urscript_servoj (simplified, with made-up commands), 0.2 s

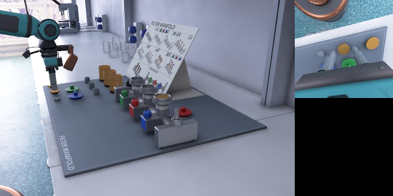R joints -20 -17 121 0 76 18, 455 139 47, 0 0 -100, -2 100 0, 54. Base. Camera 410 -1029 391, 34 87 -35, 93 -37 -2
servoj([-0.3405, -0.2898, 2.1095, -0.0006, 1.3192, 0.3192])
rq_move(130)
set_base([0.000, 0.000, 0.0000])

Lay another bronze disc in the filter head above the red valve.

servoj([-0.3386, -0.2853, 2.1347, -0.0007, 1.2897, 0.3172])
set_base([0.000, 0.000, 0.0001])
